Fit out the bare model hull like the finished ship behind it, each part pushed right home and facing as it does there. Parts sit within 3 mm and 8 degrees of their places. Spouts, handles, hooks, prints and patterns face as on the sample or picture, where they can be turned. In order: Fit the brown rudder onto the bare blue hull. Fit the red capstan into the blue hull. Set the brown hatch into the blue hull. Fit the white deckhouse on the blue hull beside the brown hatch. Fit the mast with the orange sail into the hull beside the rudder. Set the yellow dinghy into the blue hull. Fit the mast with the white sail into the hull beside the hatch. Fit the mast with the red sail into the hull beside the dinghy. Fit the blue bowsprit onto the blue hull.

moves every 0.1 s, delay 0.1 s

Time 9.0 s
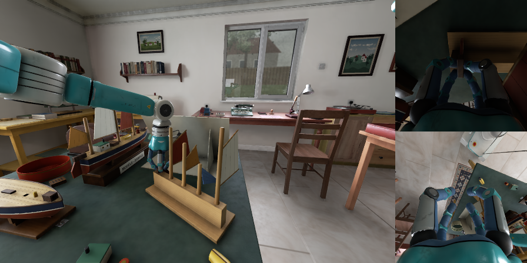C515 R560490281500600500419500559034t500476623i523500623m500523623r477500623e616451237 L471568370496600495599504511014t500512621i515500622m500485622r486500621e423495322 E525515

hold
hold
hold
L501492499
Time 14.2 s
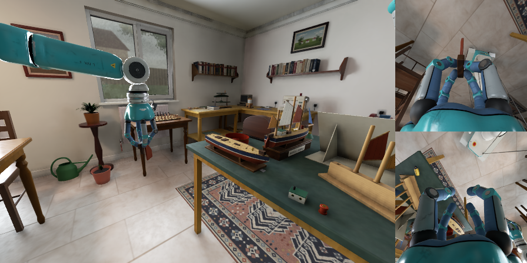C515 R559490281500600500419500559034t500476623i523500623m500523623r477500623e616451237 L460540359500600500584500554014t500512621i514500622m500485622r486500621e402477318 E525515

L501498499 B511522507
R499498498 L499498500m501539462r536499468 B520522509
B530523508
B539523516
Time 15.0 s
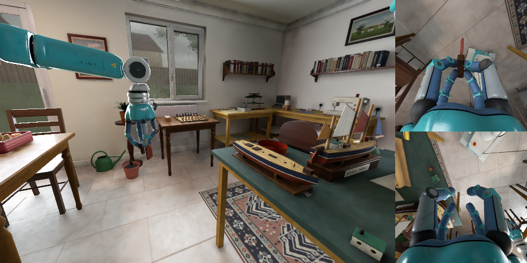C515 R560490281500600500419500559034t500476623i523500623m500523623r477500623e615451232 L460539359500600500584500554014t500512621i514500622m500485622r486500621e402477316 E525515

B569525544
B569526544
B568527543
R499499500 L499499500 B566528540
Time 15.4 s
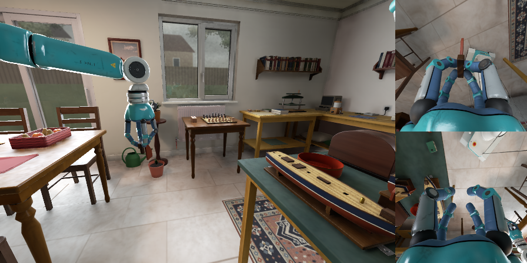C515 R560490281500600500419500559034t500476623i523500623m500523623r477500623e616451238 L460539359500600500584500554014t500512621i514500622m500485622r486500621e401477317 E525515

B562529535
B556530530
L500499499 B548531523
B540532514
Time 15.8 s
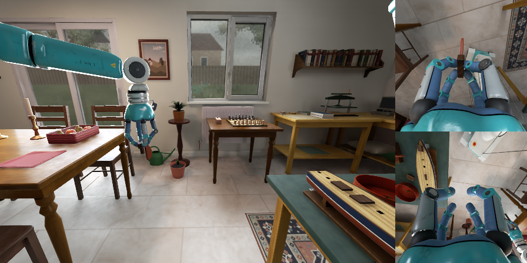C515 R560490281500600500419500559034t500476623i523500623m500523623r477500623e615451233 L460540359500600500584500554014t500512621i514500622m500485622r486500621e401476316 E525515

Lt500476482i462499462m501539462r536499469 B530534504
L500498498 B519534495
B509535485
R499498496 Li462499462m501539461r536499469 B507536477
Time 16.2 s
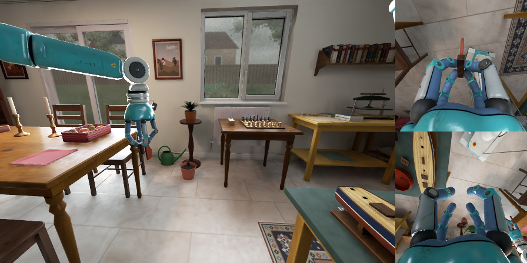C515 R559490281500600500419500559034t500476623i523500623m500523623r477500623e616450237 L460540359500600500584500554014t500512621i514500622m500485622r486500621e400476316 E525515

L500497498i462499462m501539461r536499469 B517535475
Li462499462m501539461r536499469 B531534470
L503502505i462499462m501539461r536499469 B542533463
Li462499462m501539461r536499469 B548531457
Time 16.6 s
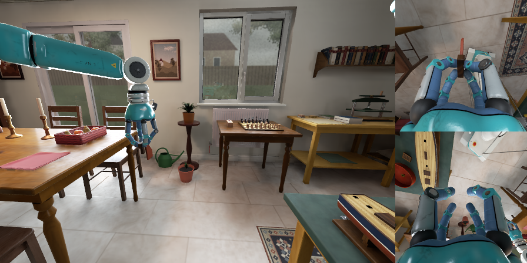C515 R560490281500600500419500559034t500476623i523500623m500523623r477500623e615451236 L460539359500600500584500554014t500512621i514500622m500485622r486500621e400477315 E525515

Li462499462m501539461r536499469 B551530455
R499497496 Li462499462m501539461r536499469 B548528457
Li462499462m501539461r536499469 B540526459
Li462499462m501539461r536499469 B528525462
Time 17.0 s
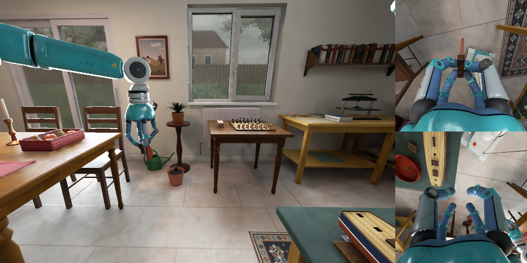C515 R560490281500600500419500559034t500476623i523500623m500523623r477500623e615451236 L460540359500600500584500554014t500512621i514500622m500485622r486500621e399477314 E525515

Li462499462m501539461r536499469 B514525467
Li462499462m501539461r536499469 B503524469
Li462499462m501539461r536499469 B499523473
Li462499462m501539461r536499469 B498521482
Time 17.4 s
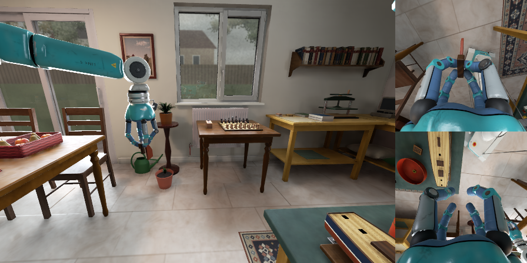C515 R560490281500600500419500559034t500476623i523500623m500523623r477500623e616451239 L460539359500600500584500554014t500512621i514500622m500485622r486500621e400477316 E525515

L499500501i462499462m501539461r536499469 B499521474
Li462499462m501539461r536499469 B499520467
Li462499462m501539461r536499469 B500519458
L501498499i462499462m501539461r536499469 B500517453
